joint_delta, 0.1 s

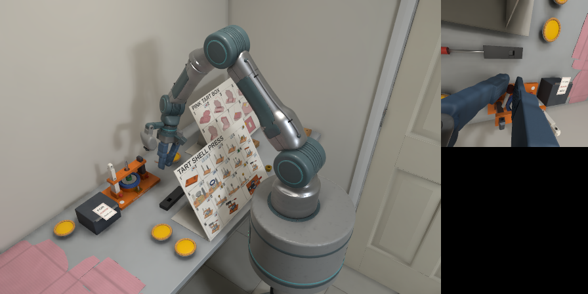R joints 20 37 108 31 39 -15, 556 -102 156, 12 30 -95, 47 82 32, 12. Torso joints 310. Base. Camera -8 939 1119, 24 -76 -60, -96 -30 0

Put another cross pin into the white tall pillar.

R423514500493399517488
